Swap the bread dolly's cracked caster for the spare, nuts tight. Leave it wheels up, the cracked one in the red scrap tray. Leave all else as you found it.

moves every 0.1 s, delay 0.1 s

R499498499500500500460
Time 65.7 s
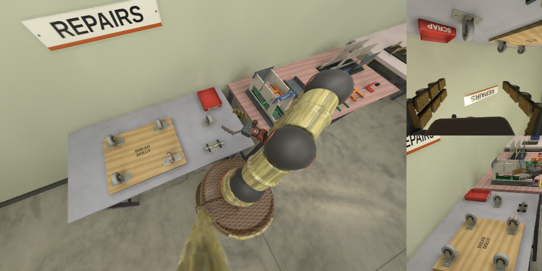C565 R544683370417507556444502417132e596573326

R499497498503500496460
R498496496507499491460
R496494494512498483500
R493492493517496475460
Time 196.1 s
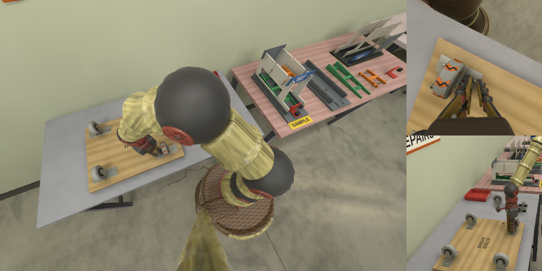C565 R441683313507600503440507421012e504538283

hold
R501497499
R500491498
R497483497
R492471495
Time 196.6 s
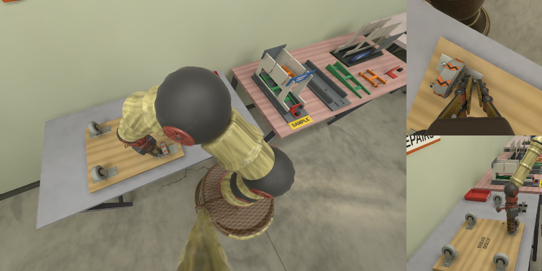C565 R441682312508600503440507420012e504538283

R488462494500501500500
R488455496500505500500
R493456501500511501500
R496464510501523502500
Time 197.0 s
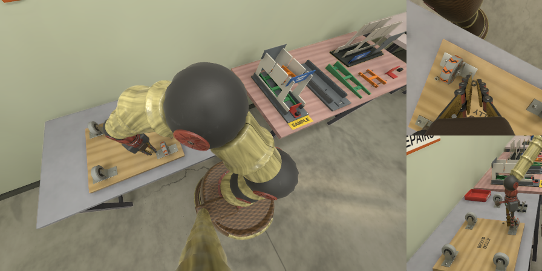C565 R436668311507600503438507422012e509534280

R498476518501535503500
R498488522501543503500
R498495523501546504500
R498500523501547504500
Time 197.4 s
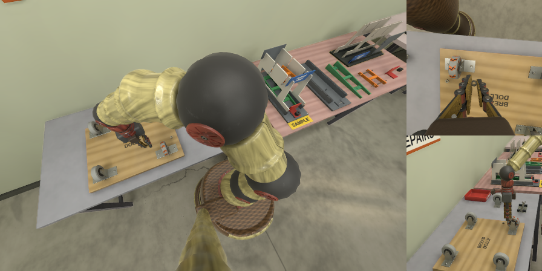C565 R434658317505600502410505457012e512532281

R499505522500546504500
R499515519500540503500
R499526515500531502500
R500540509500519501500
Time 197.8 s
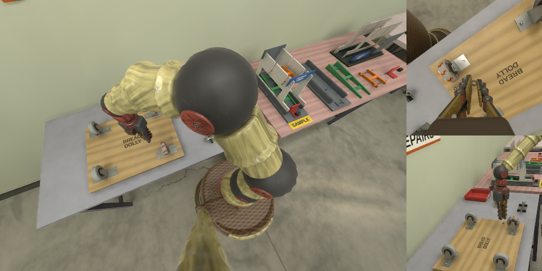C565 R433661326501600500402501520012e510533285

R500547504500509501500
R501544500
R502534499
R503523499
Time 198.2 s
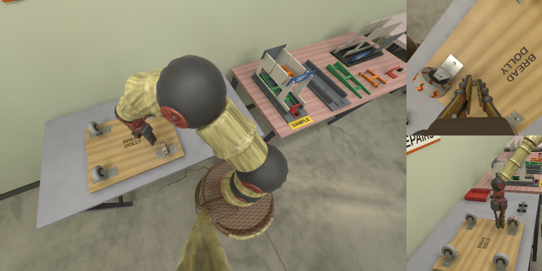C565 R433679329500600499407501537012e502540291

R502514499501500501512
R501505499
R501501499500500500500
hold
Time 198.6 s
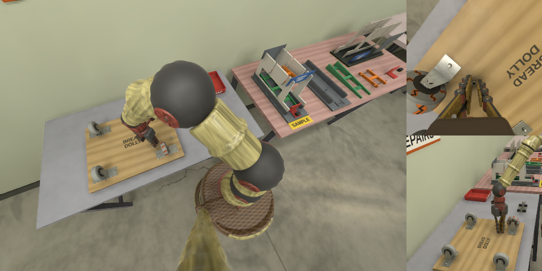C565 R433687329500600500407500537013e499543292

R502499499
hold
hold
hold
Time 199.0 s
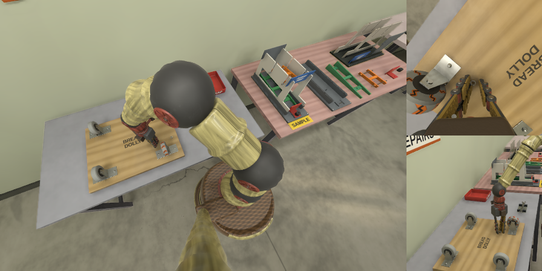C565 R433686329500600500407500537023e499543293

hold
hold
R502498499500500500522
R502497499
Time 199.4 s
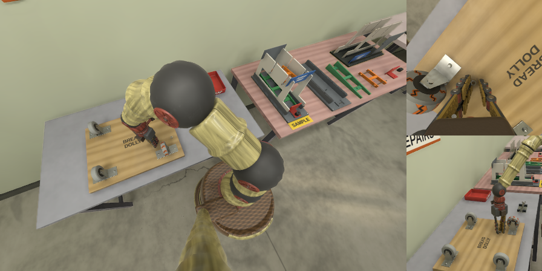C565 R433686329500600500407500537023e499543293

R501496499
hold
hold
hold
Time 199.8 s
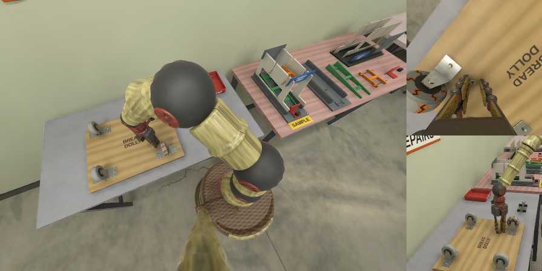C565 R433686329500600500407500537028e499542292

hold
hold
hold
hold
R502489500
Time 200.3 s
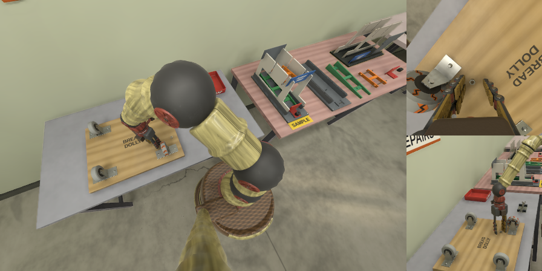C565 R433686329500600500407500537046e499543292

R502478499
R503464498501504501500
R505455495502509501500
R508448493503517502500
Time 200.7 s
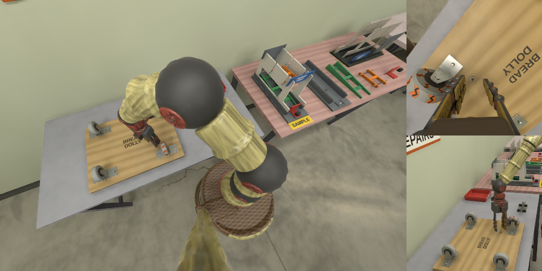C565 R433678328500600500408499539046e504539290

R511448490503525502500
R514451487504534504500
R515457485504540505500
R517465484504543506500
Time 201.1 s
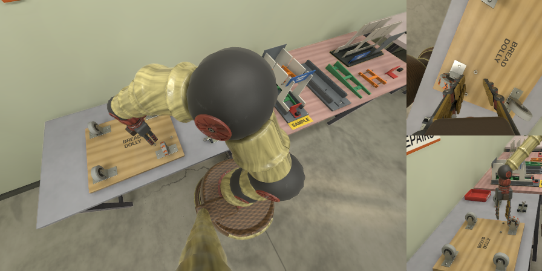C565 R437658325496600506427493568046e518530281

R517471484504544508500
R517478484504544509500
R517483484503543510500
R517488484502543511500
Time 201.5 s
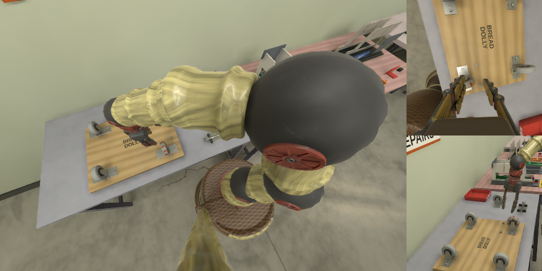C565 R443646319492598517481482597046e533526272

R517492484502543513500
R517496484502542514500
R517501485501542515500
R517507486500542516500
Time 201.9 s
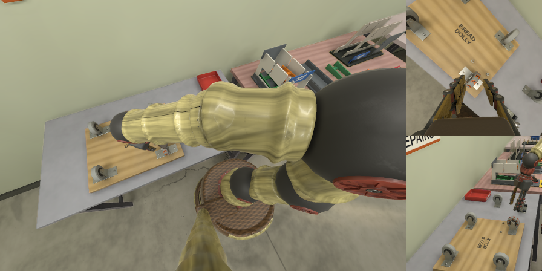C565 R449643313488596527543481588046e546525267

R516514487500540516500
R512522491500533514500
R508528495500524511500
R503526500499514507500
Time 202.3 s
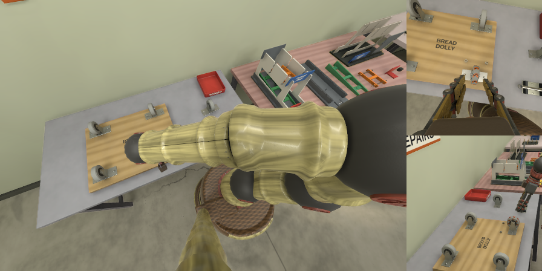C564 R455649308485592536586494551046e551528265

R501519503499506503500
R501509503
hold
hold
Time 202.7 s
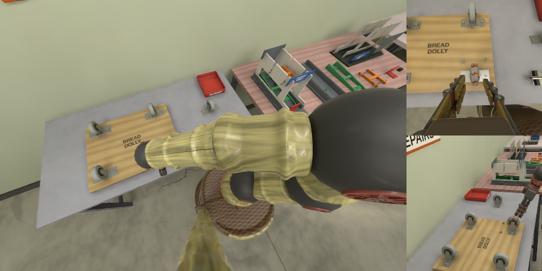C565 R456658309484591537592500539046e548530266

hold
hold
R499506503
R498513507
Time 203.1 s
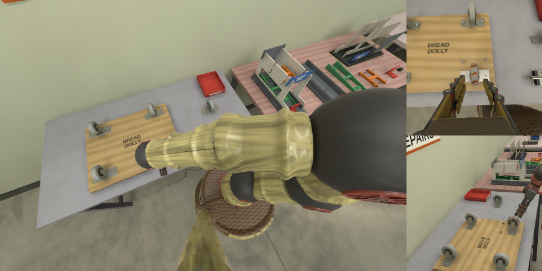C565 R456657309484591537592500540046e548530266

R498518509
R498519509
R499517507
R499513505
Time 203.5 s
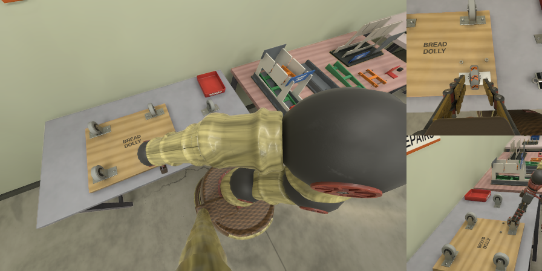C565 R454665312484592537592500540046e541531268

R500507502
hold
hold
R502498500501500500460
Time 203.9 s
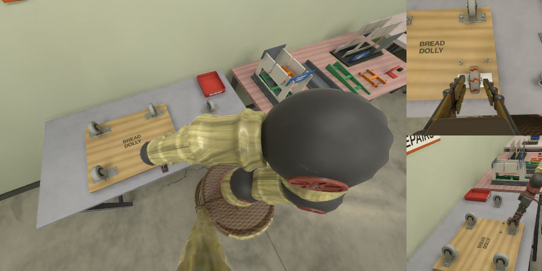C565 R454669314484591537592500540046e538532269

R502498500500500500460
R501498499500500500460
hold
R501499499500500501460
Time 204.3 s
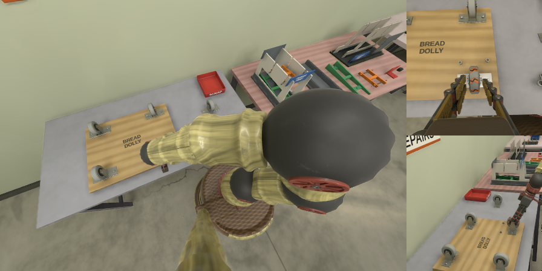C565 R454669314484591537592500540040e538532269

hold
R502498500500500500500
hold
hold
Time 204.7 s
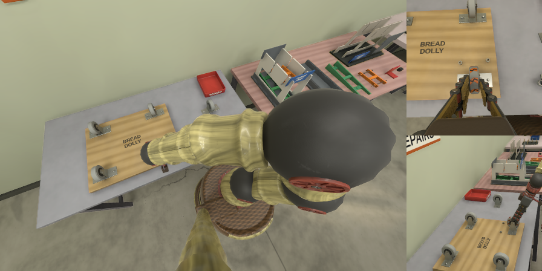C565 R454669314484591537592500540025e538532269

hold
hold
hold
R501491499
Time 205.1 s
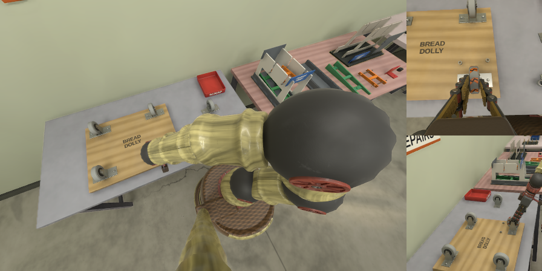C565 R454669314484591537592500540025e538532269

R501484500
R500477508
R500475518
R503478534501501500500
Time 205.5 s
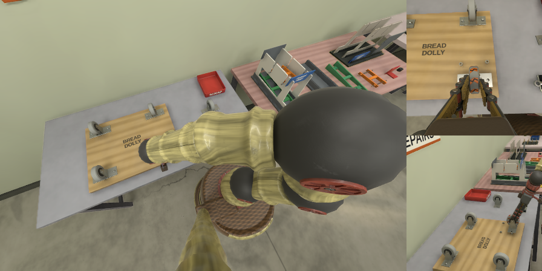C565 R454664315484591537592500540025e541531268

R507483547501502500500
R512488554
R515490555501502500500
R519492554502502500500
